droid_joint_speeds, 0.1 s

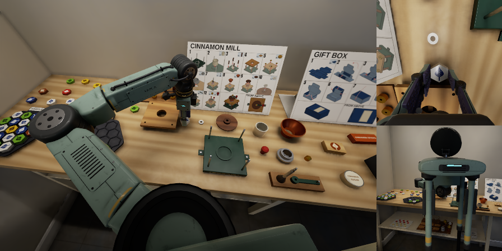R joints -48 92 84 116 -94 -94 38, 662 -74 40, 1 0 -100, -96 27 -1, 39. Torso joints 621. Base. Head -10 52. Camera 230 -13 544, 61 -11 -79, -17 -98 0

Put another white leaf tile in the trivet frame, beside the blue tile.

[-0.36, 0.10, -0.31, 0.26, -0.29, -0.21, -0.14, 0.75, 0.000, 0.000, 0.000, 0.00, 0.00, 0.00]
